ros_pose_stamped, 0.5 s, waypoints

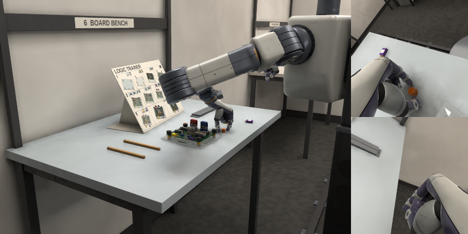R 470 -310 164, 0 0 -100, 100 0 0, 0, tips 21 44 80, 17 48 125, 6 44 74, -10 40 66, -23 39 60. L 376 131 17, -1 0 -100, 21 98 0, 16, tips 15 -25 125, 15 -69 126, 6 -44 74, -10 -40 66, -21 -39 60. Base. Camera -503 1125 433, 74 -62 -27, -64 -77 0
right_pose: {position: {x: 0.4700, y: -0.3102, z: 0.1637}, orientation: {x: -0.707, y: -0.707, z: 0.001, w: 0.001}}
right_gripper: {position: 0.0000}
right_thumb: {thumb_x: 0.0209, thumb_y: 0.0444, thumb_z: 0.0801}
right_index: {index_x: 0.0172, index_y: 0.0479, index_z: 0.1245}
right_middle: {middle_x: 0.0059, middle_y: 0.0436, middle_z: 0.0744}
right_ring: {ring_x: -0.0102, ring_y: 0.0402, ring_z: 0.0660}
right_little: {little_x: -0.0226, little_y: 0.0387, little_z: 0.0599}
left_pose: {position: {x: 0.3761, y: 0.1309, z: 0.0166}, orientation: {x: -0.105, y: -0.994, z: -0.001, w: 0.005}}
left_gripper: {position: 0.0162}
left_thumb: {thumb_x: 0.0146, thumb_y: -0.0252, thumb_z: 0.1249}
left_index: {index_x: 0.0151, index_y: -0.0693, index_z: 0.1259}
left_middle: {middle_x: 0.0061, middle_y: -0.0435, middle_z: 0.0744}
left_ring: {ring_x: -0.0097, ring_y: -0.0400, ring_z: 0.0657}
left_little: {little_x: -0.0215, little_y: -0.0388, little_z: 0.0596}
base: {forward: 0.0000, left: 0.0000, turn_left: 0.000}

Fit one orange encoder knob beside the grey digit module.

right_pose: {position: {x: 0.4697, y: -0.3102, z: 0.1637}, orientation: {x: -0.707, y: -0.707, z: 0.001, w: 0.001}}
right_thumb: {thumb_x: 0.0209, thumb_y: 0.0444, thumb_z: 0.0799}
right_index: {index_x: 0.0165, index_y: 0.0483, index_z: 0.1248}
right_middle: {middle_x: 0.0059, middle_y: 0.0435, middle_z: 0.0754}
right_ring: {ring_x: -0.0102, ring_y: 0.0402, ring_z: 0.0667}
right_little: {little_x: -0.0226, little_y: 0.0384, little_z: 0.0601}
left_pose: {position: {x: 0.3761, y: 0.1311, z: 0.0168}, orientation: {x: -0.110, y: -0.994, z: 0.001, w: 0.001}}
left_gripper: {position: 0.0000}
left_thumb: {thumb_x: 0.0147, thumb_y: -0.0370, thumb_z: 0.1250}
left_index: {index_x: 0.0153, index_y: -0.0577, index_z: 0.1260}
left_middle: {middle_x: 0.0058, middle_y: -0.0440, middle_z: 0.0745}
left_ring: {ring_x: -0.0097, ring_y: -0.0400, ring_z: 0.0658}
left_little: {little_x: -0.0213, little_y: -0.0388, little_z: 0.0597}
base: {forward: 0.0000, left: 0.0001, turn_left: 0.000}
